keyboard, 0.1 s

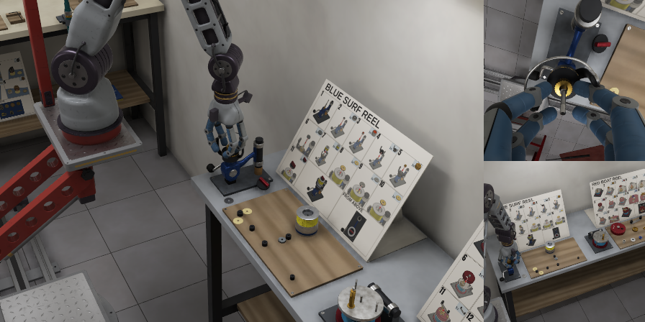R -32 981 1458, 0 100 0, 73 0 -68, 25, tips 18 -22 146, 18 19 146, -18 18 146, -18 -18 146. Base. Camera 1105, 1 58 82, 100 -1 0

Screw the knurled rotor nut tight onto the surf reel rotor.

> d3 s1 q12 x1 thumb 0 1 0 index 0 -1 0 middle 0 -2 0 ring 0 1 0
